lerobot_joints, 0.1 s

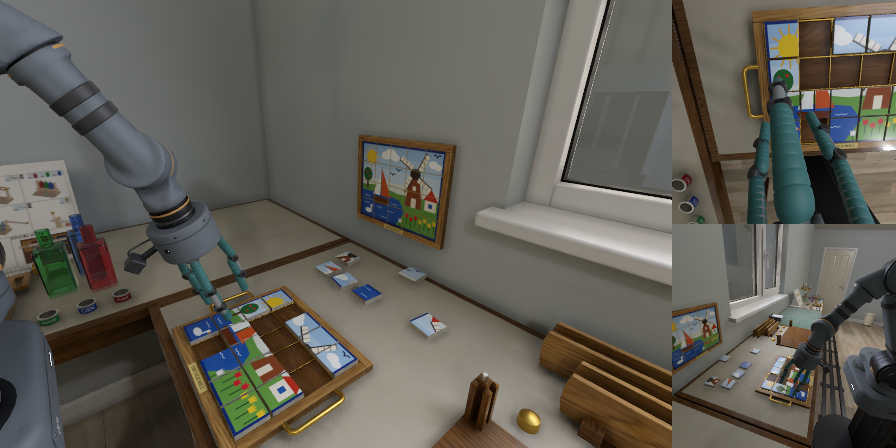R joints -78 86 10 138 10 18 -61, 417 127 65, 30 3 -95, 54 -83 15, 70. Torso joints 629. Base. Camera 218 -410 431, 63 68 -37, 73 -68 -1
{"j1.pos": -77.8, "j2.pos": 86.1, "j3.pos": 9.5, "j4.pos": 138.0, "j5.pos": 10.3, "j6.pos": 18.2, "j7.pos": -61.0, "grip.pos": 55, "t1.pos": 628.9, "forward.pos": 0.0, "left.pos": 0.0, "turn_left.pos": 0.0}

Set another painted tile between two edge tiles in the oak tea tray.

{"j1.pos": -69.8, "j2.pos": 80.3, "j3.pos": 16.4, "j4.pos": 125.6, "j5.pos": 12.3, "j6.pos": 28.5, "j7.pos": -83.1, "grip.pos": 55, "t1.pos": 628.9, "forward.pos": -0.1, "left.pos": 0.1, "turn_left.pos": 0.0}
